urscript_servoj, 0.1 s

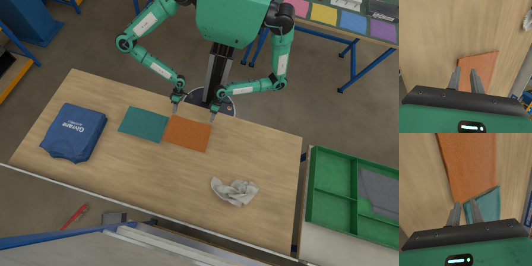R joints 42 45 -107 111 -6 -66 14, 417 -196 872, 59 1 -81, 81 1 59, 23. L joints 4 23 -62 106 -18 -73 153, 401 67 871, 57 1 -82, 81 -10 57, 23. Torso joints 891. Base. Camera 1034 64 2123, -38 -4 -93, -28 96 8
servoj([0.7312, 0.7775, -1.8621, 1.9388, -0.1119, -1.1586, 0.2417]) # right
rq_move(202) # right
servoj([0.0776, 0.4098, -1.0883, 1.8543, -0.3153, -1.2730, 2.6760]) # left
rq_move(203) # left
set_torso([0.891])
set_base([0.000, 0.000, 0.0000])

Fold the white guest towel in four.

servoj([0.7334, 0.7949, -1.8646, 1.9882, -0.1137, -1.1917, 0.2373]) # right
servoj([0.0335, 0.4013, -1.0523, 1.9013, -0.3383, -1.2982, 2.6354]) # left
set_base([0.000, 0.000, 0.0001])
